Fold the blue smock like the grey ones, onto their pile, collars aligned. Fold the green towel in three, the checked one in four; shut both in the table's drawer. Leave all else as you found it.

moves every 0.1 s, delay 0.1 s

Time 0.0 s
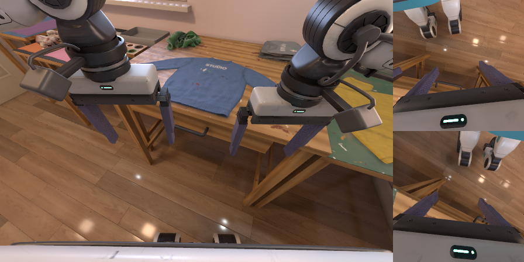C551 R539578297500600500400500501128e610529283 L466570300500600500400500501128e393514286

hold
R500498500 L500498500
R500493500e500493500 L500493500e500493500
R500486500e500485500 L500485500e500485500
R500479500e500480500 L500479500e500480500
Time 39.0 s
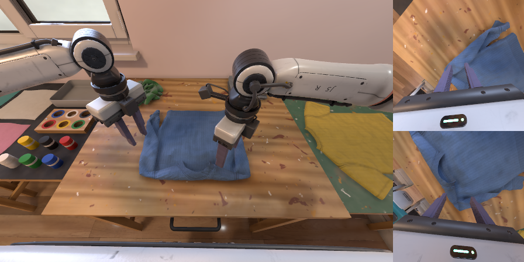C550 R521598307500600499563500578075e595534294 L450594321500600500553501585038e386532283

R484502510501517500500 L493499523501515500500
R485502510500517501504 L495499523501515500500
R486504508500516501500 L498499524502516500500
R487505506501514500503 L500499525504517501500
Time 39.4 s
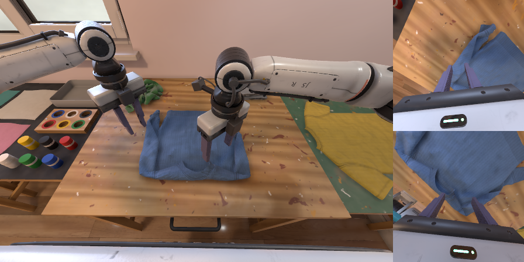C550 R514598311500600499581500559084e588534297 L447593331500600499570501571038e388533285

R488507506501514500500 L501500525505518502500e509497507
R487507505500514500504 L502500525504518502500e511495508
R488507505500513500500 L503500526504517501500
R488507506500513500503 L503500526504517501500
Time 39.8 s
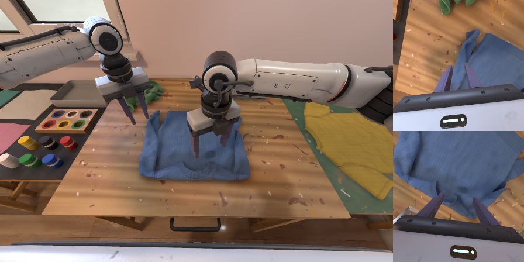C550 R508601314500600500592500540091e582536299 L447593342498600505587499550038e393532289

R488507506500513500500 L502500525504517501500
R488507505500513500503 L502500525505517501500
R488506505501514500500 L502500525505518501500
R488507505501514500503 L502500524504518502500
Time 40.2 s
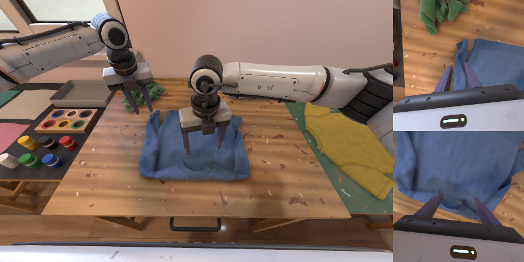C551 R503604316501600499598500520097e576537300 L448593353499599511597498526038e397532292

R489510505500512501500 L502500522504516502500
R491514503500510501500 L502500519503513501500
R495519500500506500500e496507500 L501500512502508500500
R498522498e496507500 L500500505
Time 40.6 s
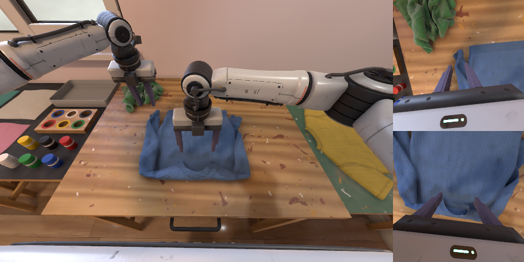C551 R499609318500600499600500501100e572540301 L449593363500599516600500502038e401532294

R499520497
R500515497
R500507499
hold
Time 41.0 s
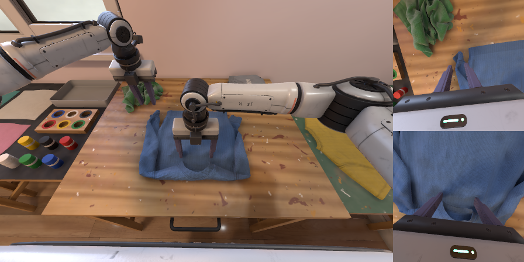C551 R498617317500600499600500500100e571543301 L449594364500599517600500499038e402532295

hold
R500500496
R500500492
R500500487
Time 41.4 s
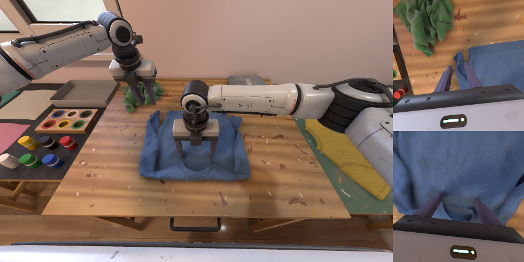C551 R498618316500600499600500500100e571543301 L449594364500599517600500499038e402532295

R500500483
R500500480
R500500480
R500500480
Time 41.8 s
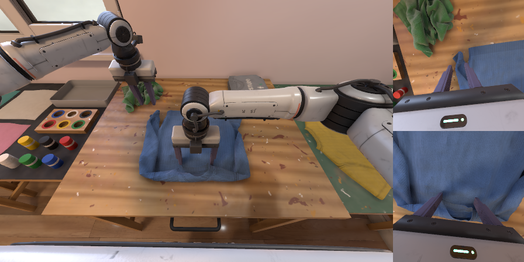C551 R498618309500600500600500500100e572544301 L449593364500599517600500499038e401532295

R500500480
R500500479
R500500479
R500499480
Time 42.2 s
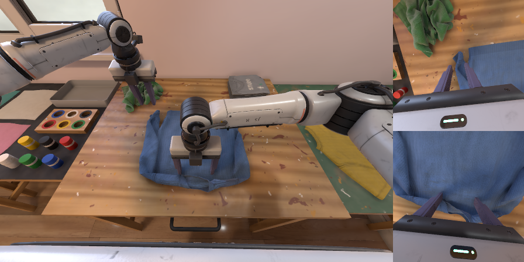C551 R498618300500600500600500500100e573544300 L449593364500599517600500499038e401532295

R500499480500500500500
R500499479
R500499479
R500499480
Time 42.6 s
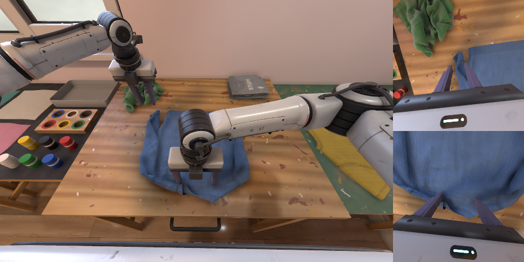C551 R498617291500600500600500500100e572545300 L449593364500599517600500499038e402532295

R499499480
R499498480
R500497480
R500496481
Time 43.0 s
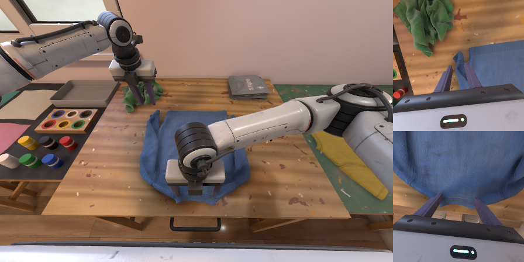C551 R498617282500600500600500500100e571546301 L449593364500599517600500499038e402532295

R500494484
R500489491
R500484499
R500481504
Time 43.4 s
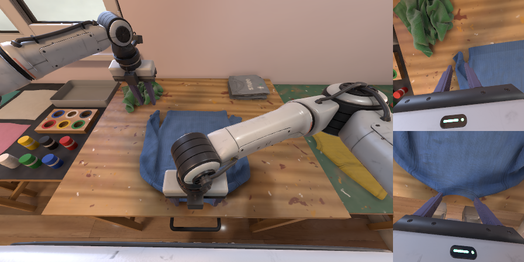C550 R498614276500600500600500500100e569545301 L449593364500599517600500499038e402532295

R500481505
R500482505
R500483505
R500486504
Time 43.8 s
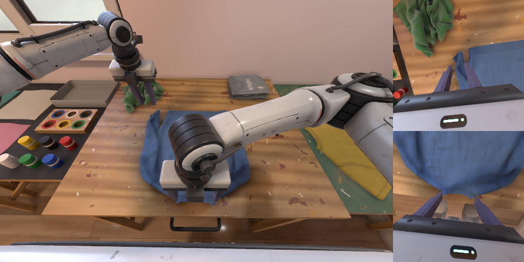C550 R498605278500600500600500500100e569540302 L449593364500599517600500499038e402532295

R500490503
R500495501
hold
hold
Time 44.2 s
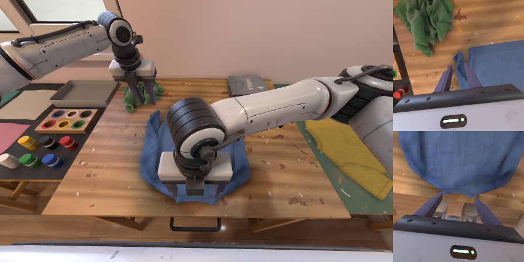C551 R498601279500600500600500500100e569538302 L449593364500599517600500499038e402532295

hold
R495501502500500500497 L502501501501500500500
R490501505500500500490 L504503502
R485501507 L506505503502500500500
R480500510500500500480 L508506504503500500500
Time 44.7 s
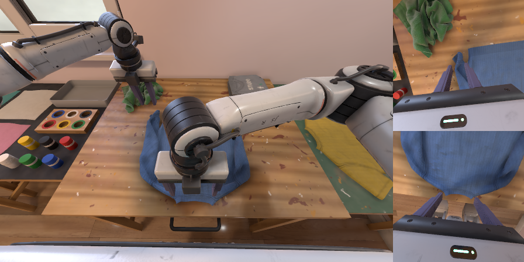C550 R496601280500600500600500500100e567538302 L450594365500598518600500499038e402533295

R474500512 L510507505503500500500
R471501514500500500491 L511508506503500500500
R469502515 L512509507503500500500
R469501515501500501490 L512508507504500500500
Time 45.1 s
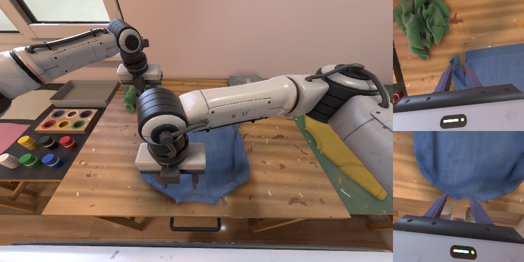C550 R485601285501600499600499500071e558538302 L454597367500598522600500499038e404534296

R469501514 L512508506504500500500
R469501514501500501491 L512509506504500500497
R469502515 L512510506504500500500
R471504515 L511511507504500500500
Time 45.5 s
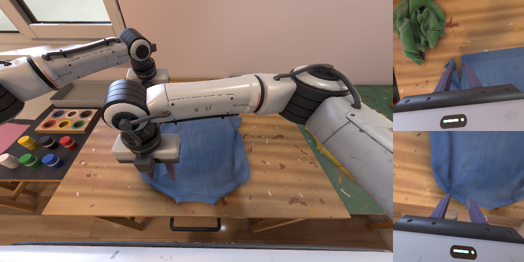C550 R471602291500600500600500500052e546537301 L459601370500596527600500499038e407536297

R475511514 L511517506e508504503
R480518513 L510524505501500500500
R485520511 L508525505
R488518509500500500497 L506523504
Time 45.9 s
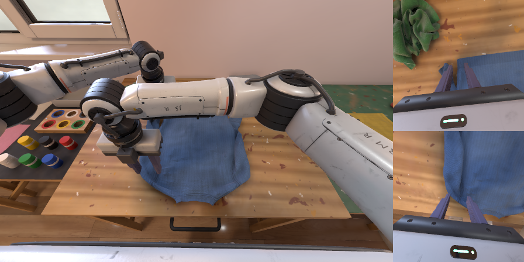C550 R460606297500600500600500500052e535539299 L464608372500595531600500499035e411538299

R492513506 L504517503
R495509504 L503512502
L502506501
hold
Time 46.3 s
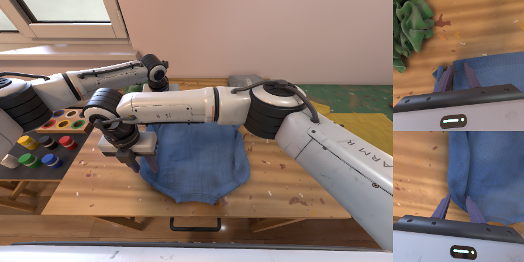C550 R456613300501600500600499500049e531542297 L466616374500595531600500499035e414543300

L500500500
R500500500
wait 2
R500503500 L500501500500500500495
R500509501 L501504501
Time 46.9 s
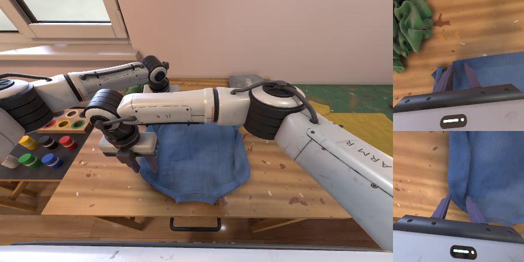C551 R456613300500600500600500500049e531542297 L466616374500595531600500499035e414543300

R500513501 L502506502
R501513501 L502506502
R501511501 L502505501
R500507501500500500497 L501504500
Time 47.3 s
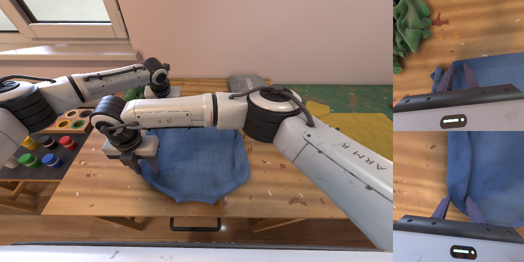C551 R457617301500600500600500500049e531544297 L467618375500595531600500499030e415544300

R500504501
R500503500
hold
hold
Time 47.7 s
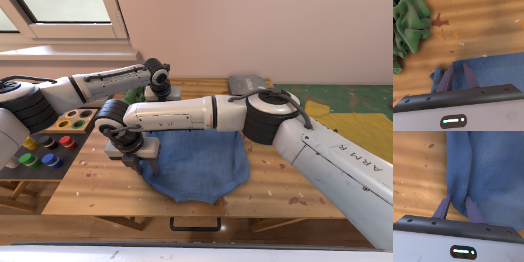C550 R456619301500600500600500500046e531545297 L467618375500595531600500499030e415544300

R500503500
hold
R500503500500500500503
L500503500
R500502500500500500496 L500503500500500500496
L500504500
hold
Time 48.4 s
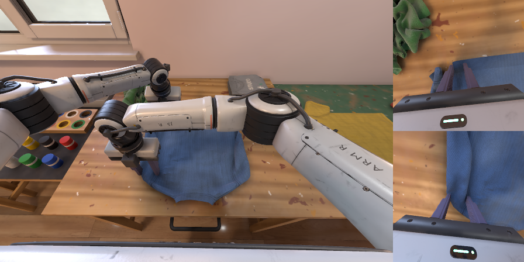C550 R456619301500600500600500500049e531545297 L467618375500595532600500499030e415544300

R500503500499500500492
L500503500
hold
R501503500500500500494 L500504500499500500496
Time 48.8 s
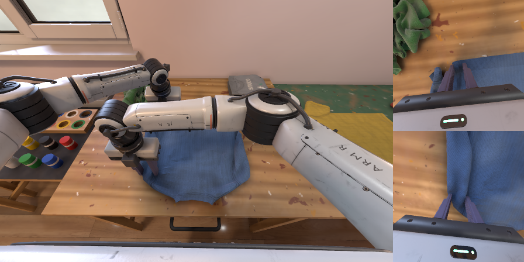C550 R456619301500600500600500500041e531545297 L467618375500595532600500499026e415544300

hold
L499504500
R500503500 L499504500500500501500
R500503500500500500494 L499504500500500501496
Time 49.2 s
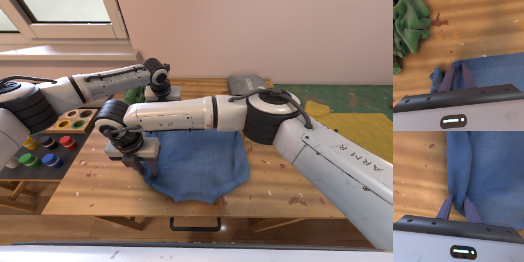C550 R456619301500600500600500500036e531545297 L467618375501595531600500499022e415544300

hold
hold
hold
R500503500499500500494 L499504500500500500496
hold
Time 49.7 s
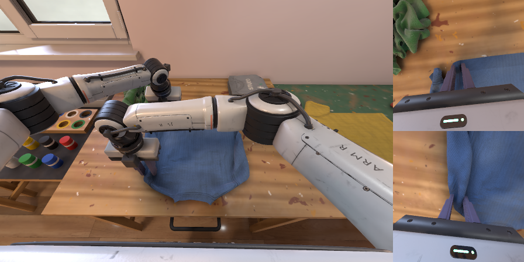C550 R456619301500600501600500500024e531545297 L467618375500595532600500499014e415544300

R500502500
L498505500
R500503500500500500494 L498505500499500501496
hold
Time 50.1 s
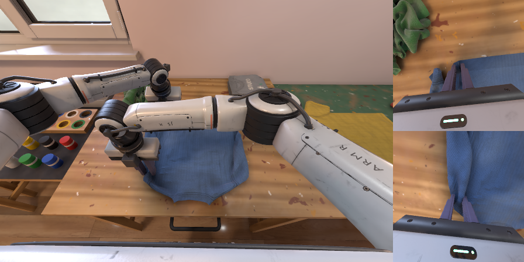C550 R456619301500600500600500500018e531545297 L467618375501595532600500499011e415544300

L498504500
hold
R500503500500500500493 L498505500500499500497
L498505500500499500506
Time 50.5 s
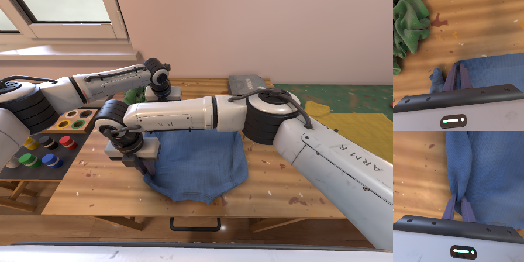C550 R456619301500600500600500500012e531545297 L467618375500595531600500499006e416544300

hold
hold
R500503500499500500496 L498504500499500501497
hold
L499505500
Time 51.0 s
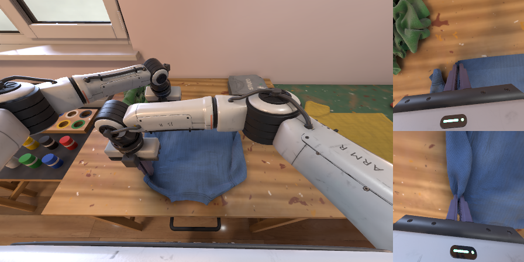C550 R456619301500600500600500500007e531545297 L467618375500595531600500499007e416544300

L499505500500500500506
hold
hold
R500503500500500500495 L498505500499500501495
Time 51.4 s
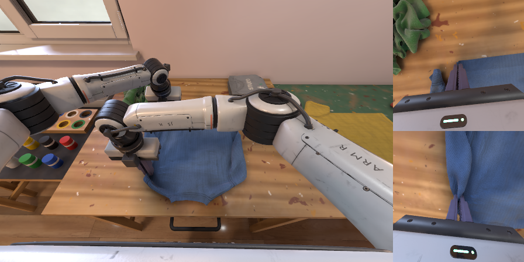C550 R456619301500600500600500500007e531545297 L467618375500595532600500499002e415544300

hold
L499504500
L499504500500500500500
L499505500
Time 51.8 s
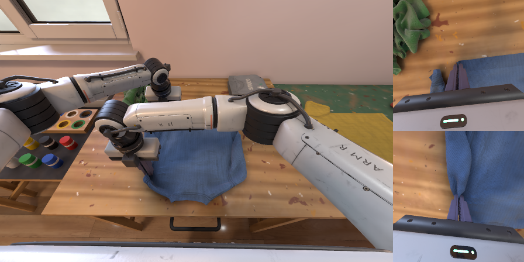C550 R456619301500600501600500500004e531545297 L467618375500595531600500499002e416544300

hold
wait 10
R501500500 L499503500
R501497500 L499501500
R502493500 L500498500
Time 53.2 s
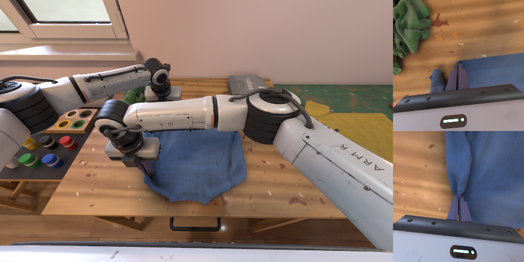C550 R457619301500600500600500500004e531545297 L467618375500595531600500499002e416544300

R504489500 L501495500
R506486500 L503492500
R507484500 L504490500
R509484500 L506490500
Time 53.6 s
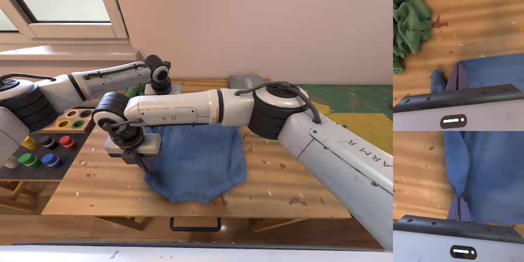C551 R459613301500600500600500500004e534542298 L468615375500595531600500499002e416543300

R512485500 L507491500
R513487499 L507492500
R514489499 L508493500
R516491500 L509494500
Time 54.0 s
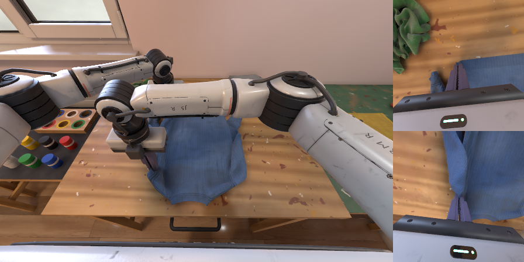C551 R465607301500600500600500500004e540539300 L472611375500595531600500499002e418541301

R518494500 L509496500
R518496500 L509498500
R518497500 L510499500
R518500499 L509501500
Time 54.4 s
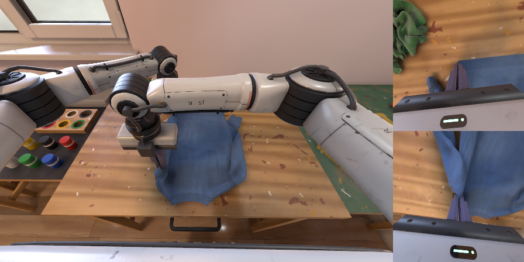C551 R471605301500600500600500500004e546538301 L475610375500595531600500499002e421541302

R517504499 L508503500
R517507500499501499500 L509505499
R517509500 L509505500
R516511499 L508505500501500500500
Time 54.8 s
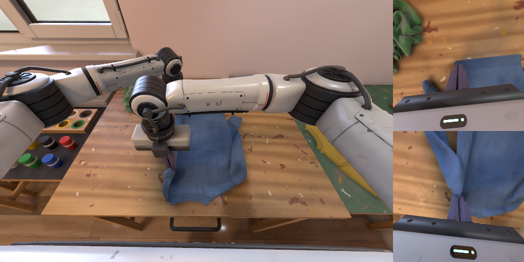C551 R479606301500600500600500499004e553539302 L479611374500595531600500499002e424541302

R513512499500500500500 L507506500
R511512500 L505506500502500500500
R508510500 L504505500
R506508500 L503504500501500500500
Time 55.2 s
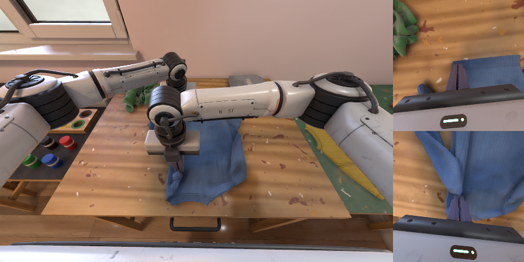C551 R485611301500600500600500499004e559541302 L482614374500594533600500499002e426543302

R504506500 L502503500501500500500
R502503500 L501502500
hold
hold
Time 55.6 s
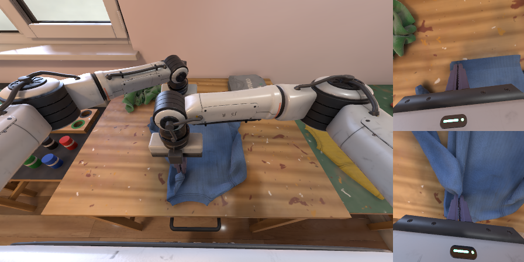C551 R486614301500600500600500499004e561542302 L483615374500594534600500499002e426543302

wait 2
L502500500500500500510
L503500500500500500514
L504499500
L506498500500500500526
L507498500
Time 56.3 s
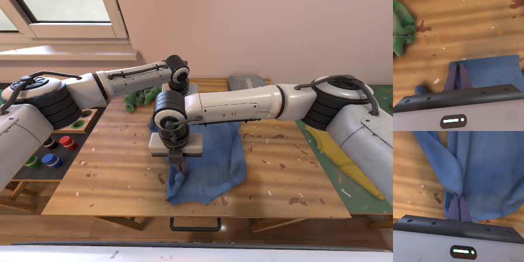C551 R486613301500600500600500499004e561542302 L484615374500594534600500499016e427544303

L506498500500500500508
L505495500
L505490500500500500503
L504483499e501487501
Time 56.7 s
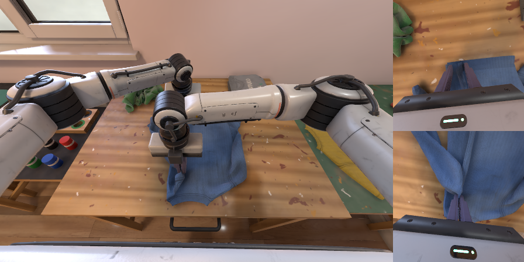C551 R486613301500600500600500499004e561542302 L486613374500594534600500499036e429543303

L501478499e500485502
L493479498499497499500
L486483496497495499504
L480487495496493498500
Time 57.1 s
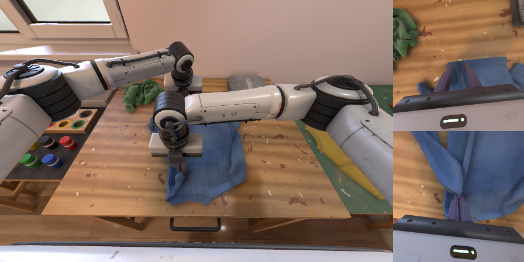C550 R486614301500600500600500499004e561542302 L486605374500594533600500501039e428538303

L476490495496492498500
L474491495495492498500
L475491495495491498504
L475492495495491498500
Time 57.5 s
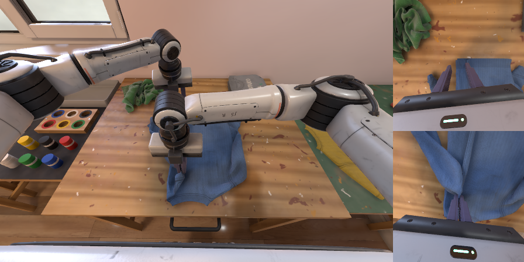C550 R486614301500600500600500499004e561542302 L476600372499596527599497512043e422536302

L475492494496492498500
L475491495496492498500
L476492495496492498503
L481493496496493498500
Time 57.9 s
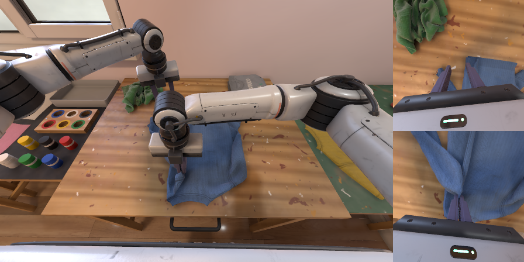C550 R486614301500600500600500499004e561542302 L465596369499598521597495525047e415535300

L486495497497495499500
hold
L498500500
L500500500500500500500
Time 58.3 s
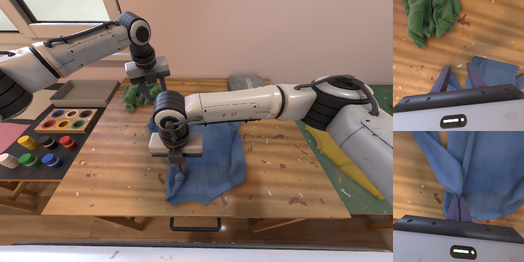C550 R486614301500600500600500499004e561542302 L459594368500598517594494533050e411534299

hold
L500501499
L497504497499498500500
L494508494498497500503
L491513491497496501500
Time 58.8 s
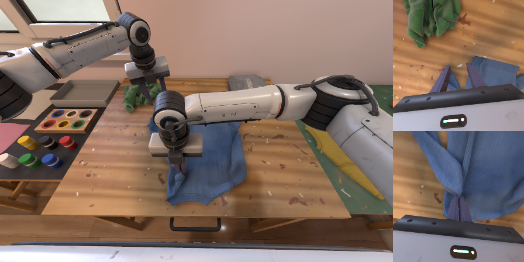C550 R486614301500600500600500499004e561542302 L459595367500599517594494534050e410534299

L489517488496494501505e494503498
L487520486495492501500
L487522485495492501500
L490524488496495501500
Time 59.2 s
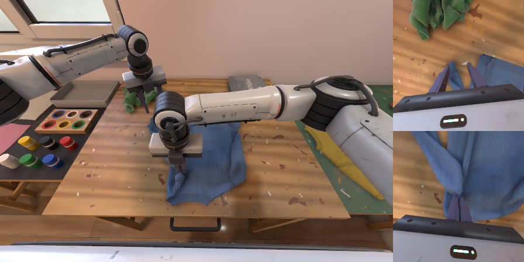C550 R486614301500600500600500499004e561543302 L453604362497599510590498544055e407538297

L493522493
L497518496
L499513498
L500507499
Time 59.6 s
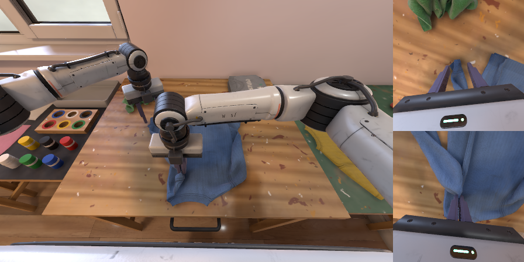C551 R486614301500600500600500499004e561543302 L451612359496600507588500547055e405541296

hold
hold
hold
L499502501
L499507501
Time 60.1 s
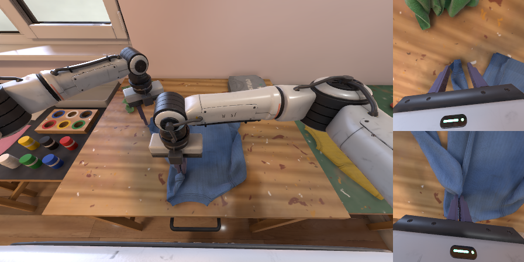C550 R486614301500600500600500499004e561543302 L451614358496600507589500547055e405542296

L500509500
L500508500
L500505501
hold
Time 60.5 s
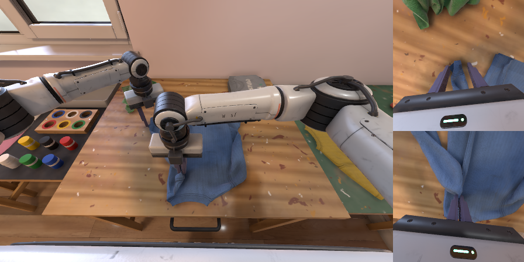C551 R486614301500600500600500499004e561543302 L450617359496600507588500547055e405544296

hold
hold
L500502500
hold
L500502500
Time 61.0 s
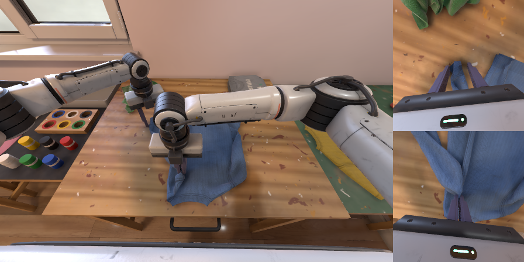C550 R486614301500600500600500499004e561543302 L450618359496600508589500547055e406544296

hold
L500501500500500500493
hold
hold
hold
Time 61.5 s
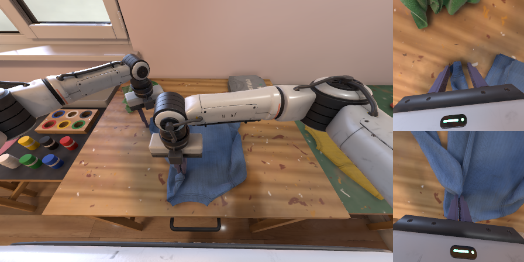C551 R486614301500600500600500499004e561543302 L450618359496600507589500547055e406545296

hold
hold
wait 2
L500500500500500500492
hold
